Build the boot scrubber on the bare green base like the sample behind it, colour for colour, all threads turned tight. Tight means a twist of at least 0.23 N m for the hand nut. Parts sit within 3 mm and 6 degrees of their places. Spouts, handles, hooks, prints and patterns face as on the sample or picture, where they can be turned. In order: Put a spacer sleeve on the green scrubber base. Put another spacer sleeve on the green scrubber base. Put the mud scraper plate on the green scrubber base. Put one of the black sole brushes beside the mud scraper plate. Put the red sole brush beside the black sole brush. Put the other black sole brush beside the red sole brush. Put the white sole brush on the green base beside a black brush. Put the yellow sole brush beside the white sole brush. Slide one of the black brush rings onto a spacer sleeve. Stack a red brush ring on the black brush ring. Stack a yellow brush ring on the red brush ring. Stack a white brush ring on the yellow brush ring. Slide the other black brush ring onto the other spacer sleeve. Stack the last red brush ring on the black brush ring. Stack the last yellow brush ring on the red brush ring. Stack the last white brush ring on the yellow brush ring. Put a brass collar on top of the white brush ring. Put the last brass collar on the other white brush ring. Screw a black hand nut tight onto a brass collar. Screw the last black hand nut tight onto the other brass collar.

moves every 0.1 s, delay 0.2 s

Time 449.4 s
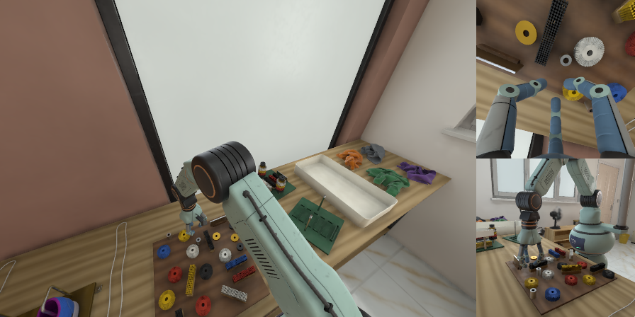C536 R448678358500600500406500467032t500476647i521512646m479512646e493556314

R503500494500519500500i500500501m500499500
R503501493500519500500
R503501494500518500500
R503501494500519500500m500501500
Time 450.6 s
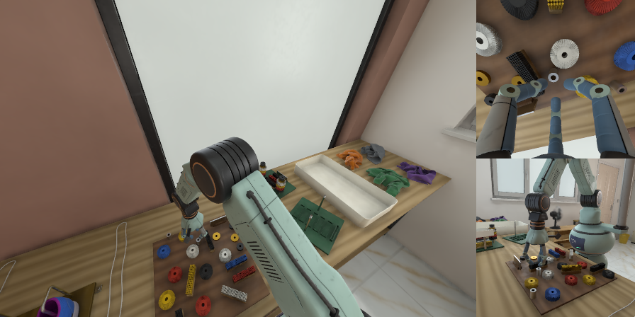C536 R452679349500600500413500549031t500477647i521512646m480512646e494552310

hold
hold
hold
hold
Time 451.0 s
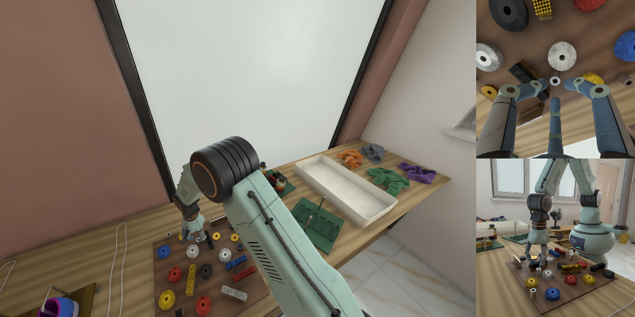C536 R453679348500600500421500561031t500477647i521512646m480511646e494551310

hold
R501510500
R501519500t500504500i496498500m504498500
R501521500t500503499i497498499m503498499
R500517500t500504500i497498500m503498500
R500510500t500505500i497498500m504498500
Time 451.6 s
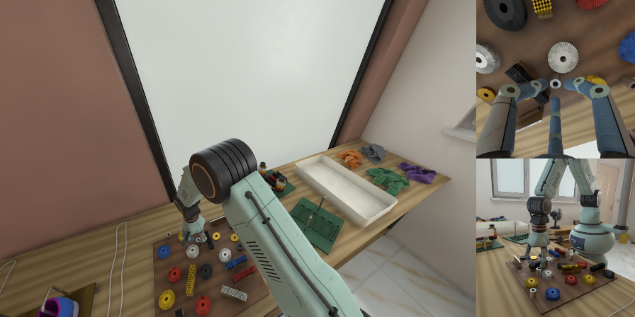C536 R453683348500600500421500561030t500477647i520512646m480511646e493554311

R500504500i497498501
Rt500505500i497498500m504498500
Rt500505500i496498500m504498500
Rt500501500i499500500m501500500
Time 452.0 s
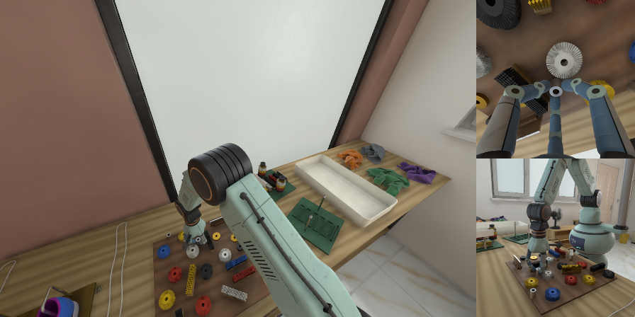C536 R453688348500600500421500561020t500483647i516509646m484509646e491557313

Rt500503498i495497498m504498498
R500501500t500506496i491494495m508495495
hold
R500498500i492495496
R501488500i492496496
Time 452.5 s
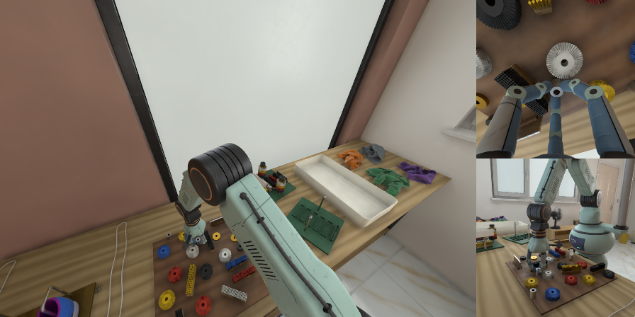C536 R453688348500600500421500561016t500485646i515508646m486508646e491557313

R504477501
R516467505500498500500
R529463509500495500500
R540468511500493500500
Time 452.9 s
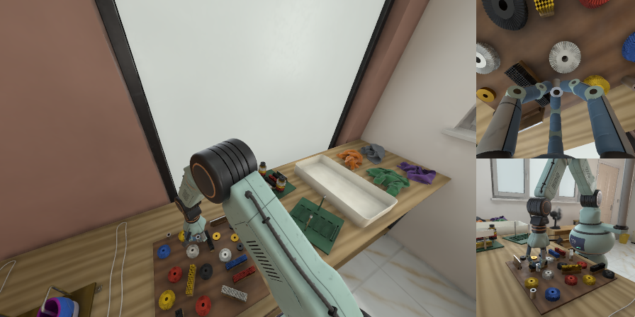C536 R455681348500600500421500561015t500485646i514508646m486508646e493553311

R547475513499492500500
R551481515499491500500
R552486516500491499500
R552489515500491499500
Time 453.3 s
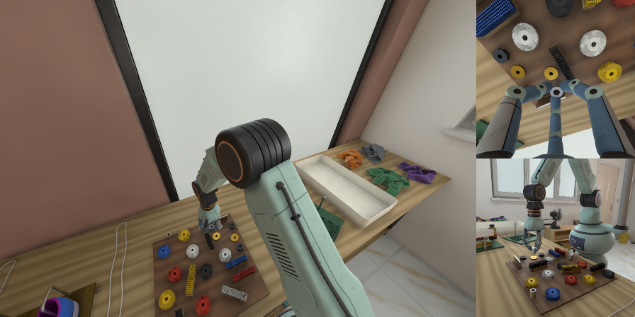C536 R473668354499600500414499552015t500485646i514508646m486508646e506542309

R553489515500491500500
R554490515500491500500
R553490515500491499500
R553489516500491499500
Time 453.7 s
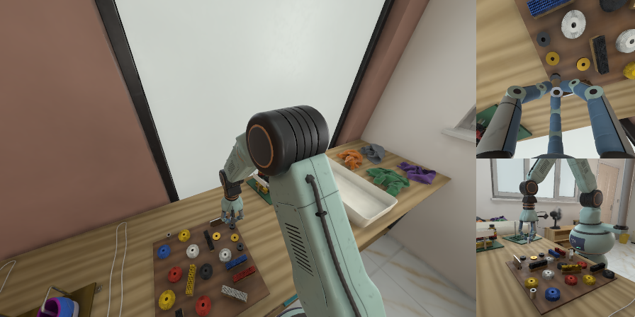C536 R496663360499600500408499540015t500485646i514508646m486508646e519536309

R553489516500491499500
R553490515500491499500
R552490515500491499500
R553489515500491500500
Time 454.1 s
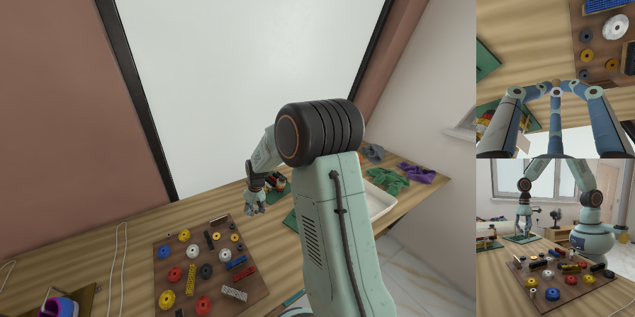C536 R520659367499600500404499526015t500485646i514508646m486508646e531533310

R553489516500491500500
R554489516500491499500
R553490516501491499500
R554489516501491500500
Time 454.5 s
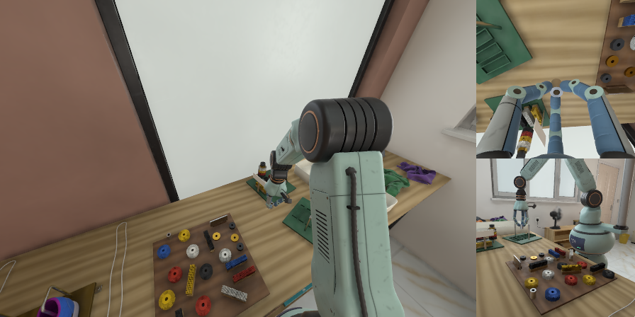C536 R543654374499600500401499513015t500485646i514508646m486508646e541532311

R553490515500491500500
R553490515500491499500
R553489516500491499500
R553490515500491499500
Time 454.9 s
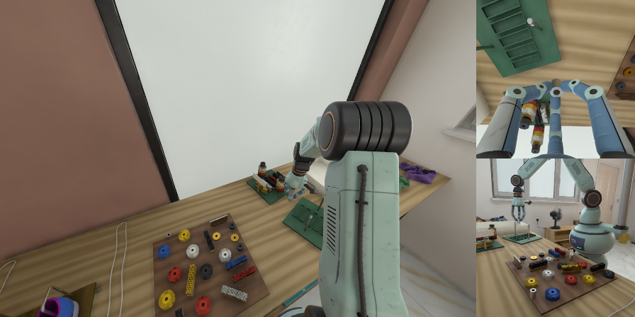C536 R567649381499600500400499499015t500485646i514508646m486508646e551534313

R553490515500491499500
R554490515500491500500
R554491516501491500500
R551495515501492500500
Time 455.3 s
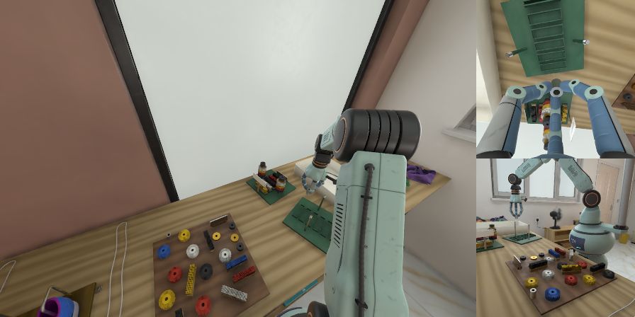C536 R591644387500600499401500485015t500485646i514508646m486508646e561539317

R547499514500492499500
R532507509500495499500
R514513504501498499500
R503510501
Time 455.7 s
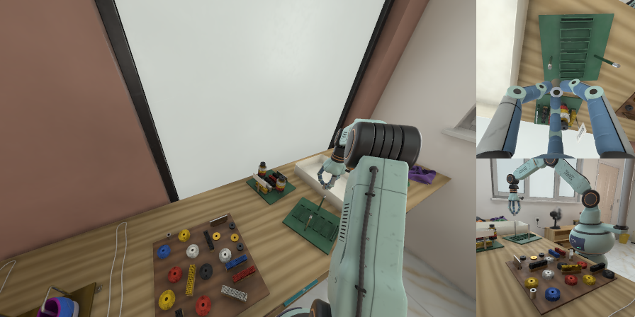C536 R612643393500600499404499473015t500485646i514508646m486508646e573548322

hold
R500500500500500500500
hold
hold
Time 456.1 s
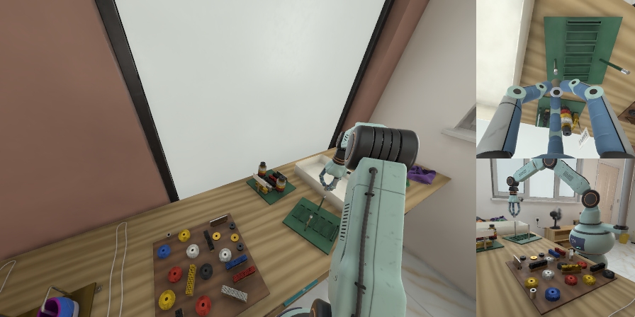C536 R614646394500600500404500472015t500485646i514508646m486508646e575551324

hold
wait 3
R501510498
R503519496
R503520497
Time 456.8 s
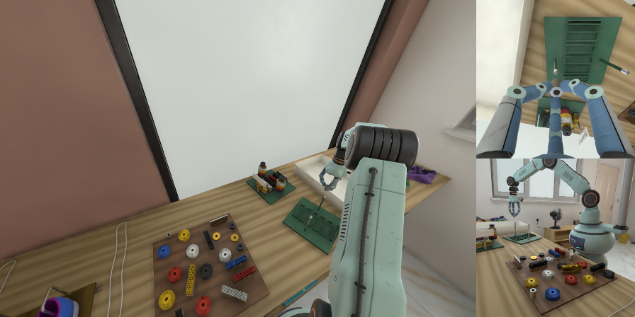C536 R614646394500600500404500472015t500485646i514508646m486508646e575551324

R502515499
R501513499
R500510499
R500505500
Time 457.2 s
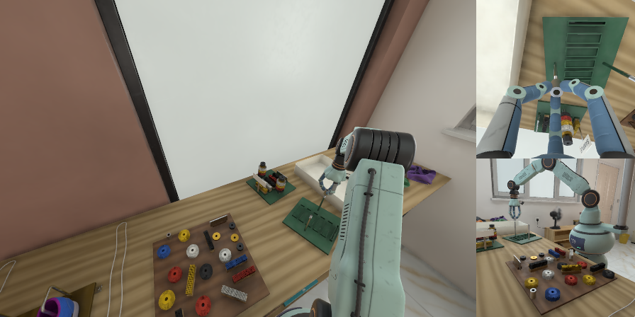C536 R615654393500600500404500472015t500485646i514508646m486508646e577553325

R500502500
hold
Rt500505498m508496496
R500501500
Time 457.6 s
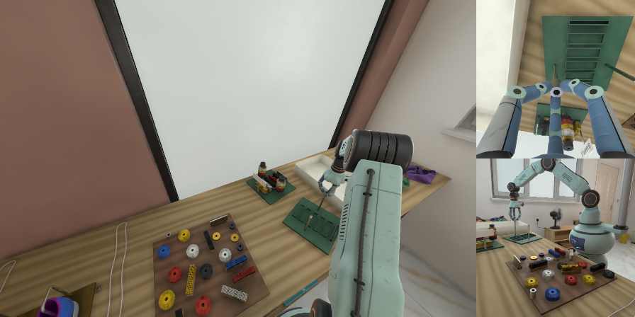C536 R615656393500600500404500472015t500485646i514508646m486508646e577554326

R500509500500500501500
R501518500500501504500
R502524500501504509500
R503527500501506514500
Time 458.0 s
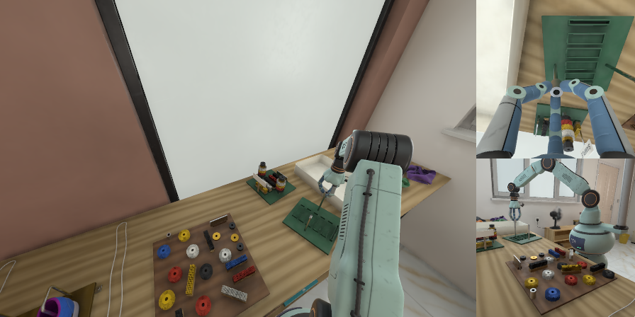C536 R615658393499600500404499472015t500485646i514508646m486508646e578555326

R503527500501506516500
R504526499501506517500
R504527499500507517500
R504527499499507517500
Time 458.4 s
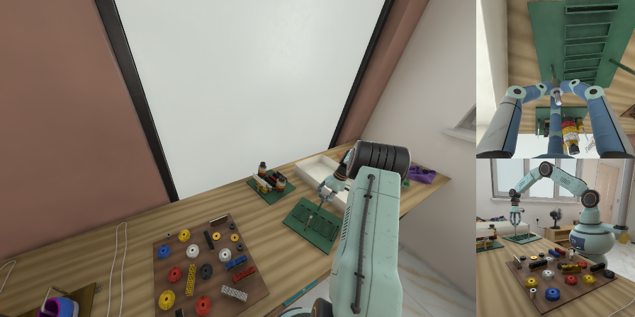C536 R615669393482598501404483479015t500485646i514508646m486508646e585565329

R503527499499506516500
R503526499500505513500
R502521499500503508500t500502500i493494496
R501516499
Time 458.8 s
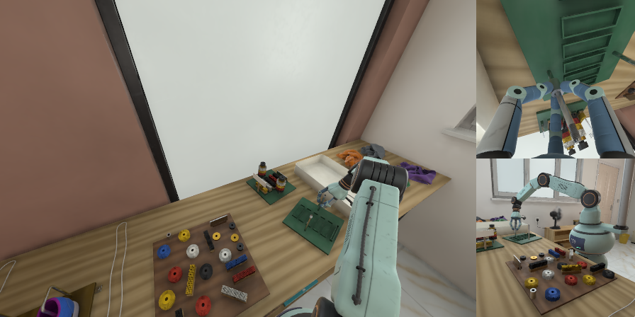C536 R616680392458591503410459489016t500487645i514509646m485509647e596582331

R500508500500500501500
R500504499
hold
hold
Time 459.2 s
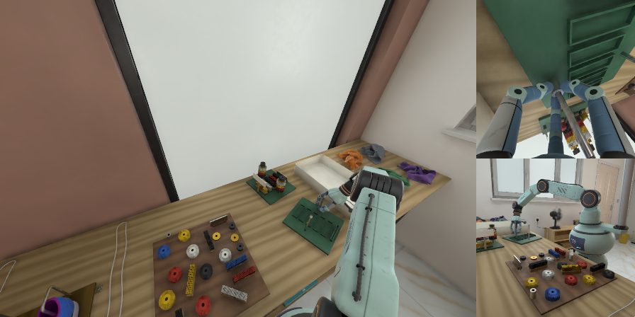C536 R617687392452588504413452491016t500487645i514509646m484510647e599590331

R500500500t500501500i494496497m508495496
R500499500i498499499m503498499
Rt500499500i501501500m499501500
R500497500t500497500i503502500m497502500
R500489500500499498500t500495500i504502500m496502500
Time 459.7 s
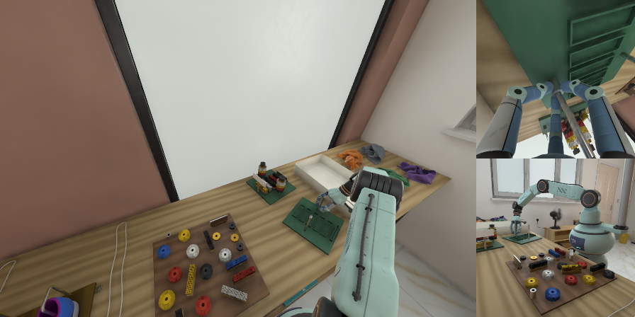C536 R617687392452588504413452491017t500487646i514510646m484510647e599590331

R499481500501498495500
R498476500501497490500t500496500m499500499
R497473500501495486500t500496501i501500500
R496471501500493484500
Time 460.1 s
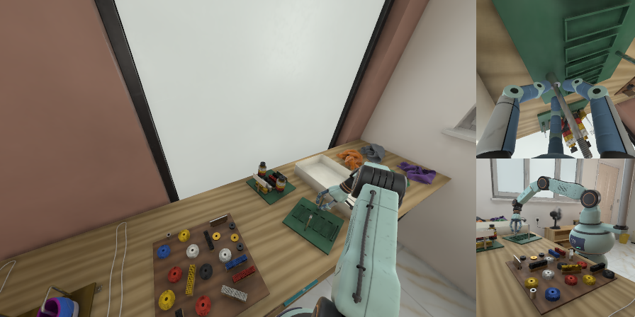C536 R616682392456590504410457489026t500482646i518512647m480512648e597585331

R496472501500493483500
R496473500499493482500
R496471500499493482500
R496466501499494485500
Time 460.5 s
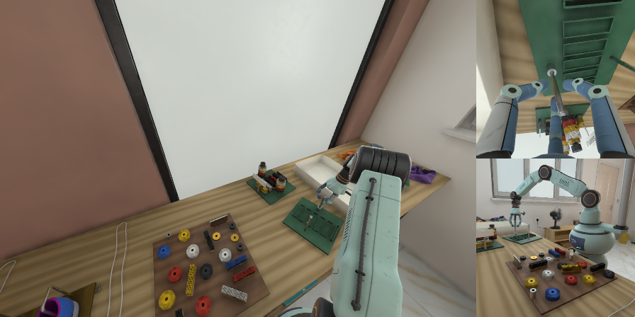C536 R616670392479598502404480480027t500479646i518511647m481511646e588568329

R493463500499496489500
R476473496499499494500
R458488492499501498500t500498500i502500500m499500500
R448497490499502499500
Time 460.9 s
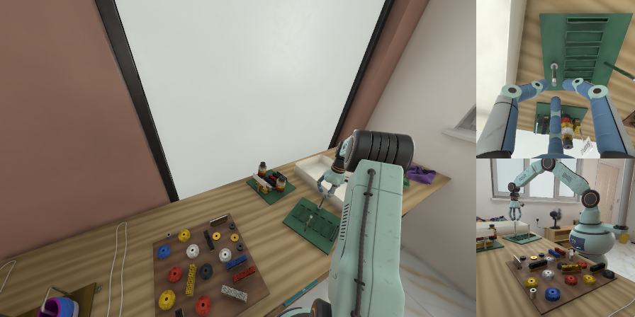C536 R613655392499600500404499473028t500479646i518511647m481511646e577554326

R446502490500503500500
R446504490500503501500
R446505490500503501500
R447506490
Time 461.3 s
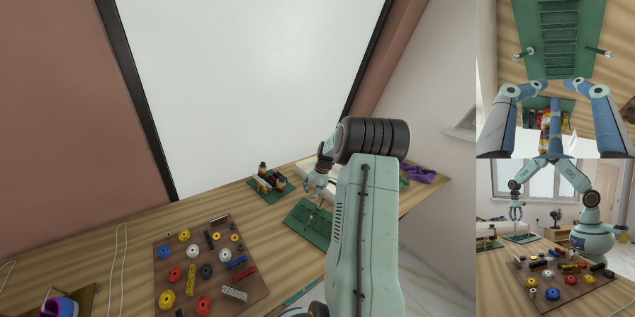C536 R591654388500600500403500477030t500477647i520511647m480511646e565544322

R447507489499502500500
R447506489499503500500
R448506490500503500500
R446506490500503501500
